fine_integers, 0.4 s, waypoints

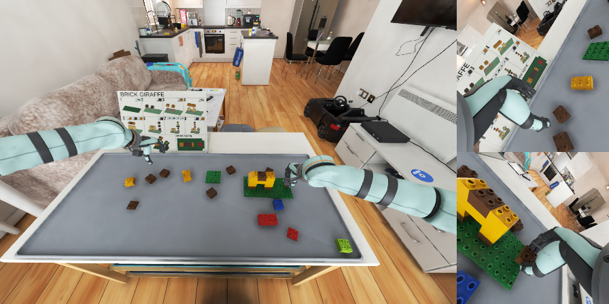R 551 -239 58, 0 0 -100, 100 -6 0, 29, tips 14 20 104, 17 60 105, 3 61 105. L 623 282 123, 0 0 -100, -93 37 0, 55, tips 12 -5 104, 18 -73 106, 3 -74 105. Base. Head 0 31. Camera 190 0 552, 73 0 -68, 0 -100 0
55098,-23904,5751,-22861,-21539,-82,2874,1352,1960,10408,1734,6047,10540,330,6140,10478,62271,28213,12345,-17692,25954,-24,5534,1235,-544,10426,1762,-7321,10550,291,-7354,10488,0,0,0,-16,5492

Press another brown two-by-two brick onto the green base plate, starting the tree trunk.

55097,-23906,5766,-22863,-21542,-87,1325,1426,2763,10288,1745,5588,10452,330,5948,10471,62278,28210,12334,-17691,25954,-22,5538,1242,-554,10429,1681,-7340,10542,293,-7368,10489,-3,16,3,-19,5489
